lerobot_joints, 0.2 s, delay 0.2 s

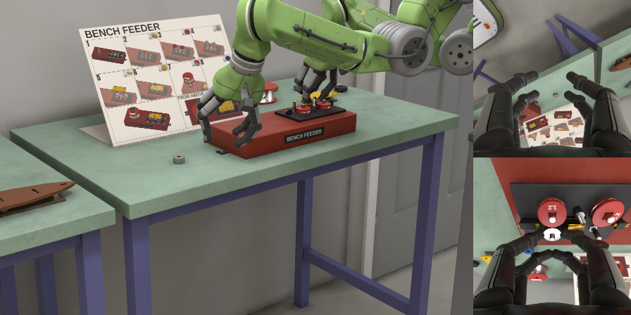R joints -29 -3 30 86 132 117 76, 513 -3 84, 34 1 -94, -3 100 0, 22, tips 18 -18 146, 18 20 146, -18 6 142, -18 -6 142. L joints 78 -50 78 83 157 129 -56, 241 481 144, 40 3 -91, 42 88 22, 44, tips 18 30 147, 18 -30 147, -18 -30 147, -18 30 146. Torso joints 801. Base. Camera -848 1285 569, 75 -58 -33, -61 -79 0
{"right_j1.pos": -28.9, "right_j2.pos": -2.7, "right_j3.pos": 29.8, "right_j4.pos": 85.6, "right_j5.pos": 131.9, "right_j6.pos": 116.7, "right_j7.pos": 76.1, "right_grip.pos": 17, "right_thumb_x.pos": 18.4, "right_thumb_y.pos": -18.4, "right_thumb_z.pos": 146.1, "right_index_x.pos": 18.4, "right_index_y.pos": 19.7, "right_index_z.pos": 146.2, "right_middle_x.pos": -18.4, "right_middle_y.pos": 5.7, "right_middle_z.pos": 141.8, "right_ring_x.pos": -18.4, "right_ring_y.pos": -6.5, "right_ring_z.pos": 141.8, "left_j1.pos": 78.1, "left_j2.pos": -49.7, "left_j3.pos": 77.7, "left_j4.pos": 83.5, "left_j5.pos": 156.9, "left_j6.pos": 129.2, "left_j7.pos": -55.6, "left_grip.pos": 35, "left_thumb_x.pos": 18.4, "left_thumb_y.pos": 29.7, "left_thumb_z.pos": 146.8, "left_index_x.pos": 18.4, "left_index_y.pos": -29.9, "left_index_z.pos": 146.5, "left_middle_x.pos": -18.4, "left_middle_y.pos": -29.9, "left_middle_z.pos": 146.5, "left_ring_x.pos": -18.4, "left_ring_y.pos": 29.6, "left_ring_z.pos": 146.5, "t1.pos": 800.9, "forward.pos": 0.0, "left.pos": 0.0, "turn_left.pos": 0.0}

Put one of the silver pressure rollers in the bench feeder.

{"right_j1.pos": -28.9, "right_j2.pos": -2.7, "right_j3.pos": 29.9, "right_j4.pos": 85.7, "right_j5.pos": 131.8, "right_j6.pos": 116.8, "right_j7.pos": 76.0, "right_grip.pos": 21, "right_thumb_x.pos": 18.7, "right_thumb_y.pos": -21.1, "right_thumb_z.pos": 146.6, "right_index_x.pos": 18.4, "right_index_y.pos": 22.2, "right_index_z.pos": 146.7, "right_middle_x.pos": -18.4, "right_middle_y.pos": 7.5, "right_middle_z.pos": 142.1, "right_ring_x.pos": -18.4, "right_ring_y.pos": -9.2, "right_ring_z.pos": 142.4, "left_j1.pos": 78.1, "left_j2.pos": -49.7, "left_j3.pos": 77.7, "left_j4.pos": 83.5, "left_j5.pos": 156.9, "left_j6.pos": 129.2, "left_j7.pos": -55.7, "left_grip.pos": 32, "left_thumb_x.pos": 18.4, "left_thumb_y.pos": 27.8, "left_thumb_z.pos": 146.6, "left_index_x.pos": 18.4, "left_index_y.pos": -27.2, "left_index_z.pos": 146.3, "left_middle_x.pos": -18.4, "left_middle_y.pos": -27.2, "left_middle_z.pos": 146.3, "left_ring_x.pos": -18.4, "left_ring_y.pos": 27.2, "left_ring_z.pos": 146.3, "t1.pos": 800.9, "forward.pos": 0.1, "left.pos": 0.0, "turn_left.pos": 0.0}
